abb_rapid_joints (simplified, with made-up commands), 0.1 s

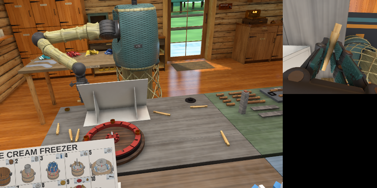R joints 123 95 27 139 -115 -72 -26, 387 -418 66, 0 0 -100, -97 24 0, 15. Torso joints 745. Base. Camera 1705 -114 696, -90 7 -43, 10 99 -5
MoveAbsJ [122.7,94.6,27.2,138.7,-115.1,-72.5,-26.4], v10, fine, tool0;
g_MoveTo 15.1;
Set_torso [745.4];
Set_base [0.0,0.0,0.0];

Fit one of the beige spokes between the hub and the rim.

MoveAbsJ [126.6,97.1,33.4,138.3,-108.0,-80.3,-25.8], v400, fine, tool0;
g_MoveTo 10.0;
Set_base [0.1,0.0,0.0];
